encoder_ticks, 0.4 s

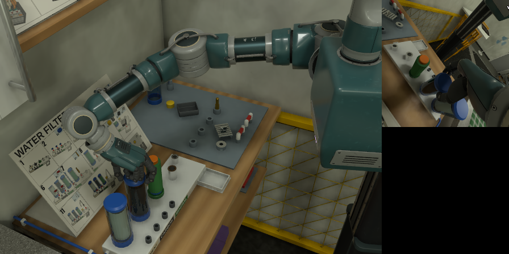R joints 83 6 -101 51 116 -105 -139, 531 1 187, 0 1 -100, -100 -9 0, 55, tips 15 12 124, 24 82 125, 6 82 125, -10 40 66, -21 39 60. Torso joints 854. Base. Camera 282 708 962, 10 -76 -64, -99 -12 -2
2992,2120,898,2632,3365,858,461,55,15,12,124,24,82,125,6,82,125,-10,40,66,-21,39,60,854,0,0,2048

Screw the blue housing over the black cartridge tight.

2985,2156,919,2650,3403,905,578,37,16,27,123,23,74,125,6,75,124,-10,40,64,-21,39,57,852,0,0,2048
